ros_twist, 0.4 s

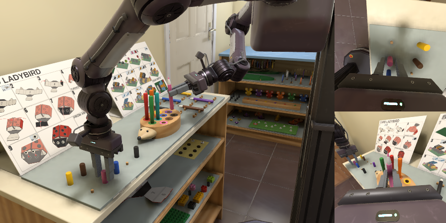R 406 -30 153, 81 49 -31, 52 -86 0, 13. L 485 350 35, 0 0 -100, 98 -20 0, 30. Base. Camera 108 920 468, 29 -88 -36, -95 -30 -3

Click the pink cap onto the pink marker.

right_twist: {linear: {x: 0.028, y: 0.122, z: -0.051}, angular: {x: 0.10, y: -0.16, z: 0.10}}
right_gripper: {position: 0.000}
left_twist: {linear: {x: 0.001, y: 0.001, z: -0.004}, angular: {x: 0.00, y: 0.00, z: 0.00}}
left_gripper: {position: 0.000}
cmd_vel: {linear: {x: 0.000, y: 0.000}, angular: {z: 0.000}}
